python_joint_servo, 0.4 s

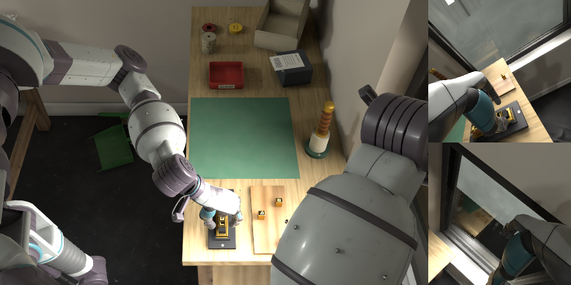R joints 97 48 -60 94 -114 91 -142, 756 -277 590, 0 0 -100, 100 0 0, 119, tips 21 -14 152, 30 130 154, 6 130 155. L joints 46 37 -76 125 11 -85 74, 486 7 78, 2 -1 -100, -100 10 -2, 20, tips 21 -30 153, 22 -86 155, 8 -54 92. Torso joints 567. Base. Camera 344 -610 1244, 12 61 -78, 98 -18 1
right.servo_j([1.691, 0.843, -1.054, 1.633, -1.984, 1.597, -2.470])
right.gripper.move(0.119)
right.move_thumb(0.021, -0.014, 0.152)
right.move_index(0.030, 0.130, 0.154)
right.move_middle(0.006, 0.130, 0.155)
left.servo_j([0.811, 0.644, -1.319, 2.178, 0.190, -1.492, 1.292])
left.gripper.move(0.020)
left.move_thumb(0.021, -0.030, 0.153)
left.move_index(0.022, -0.086, 0.155)
left.move_middle(0.008, -0.054, 0.092)
torso.move(0.567)
base.move(0.000, 0.000, 0.000)

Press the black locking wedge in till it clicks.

right.servo_j([1.692, 0.842, -1.055, 1.634, -1.985, 1.598, -2.468])
left.servo_j([0.855, 0.759, -1.251, 2.282, 0.304, -1.505, 1.257])
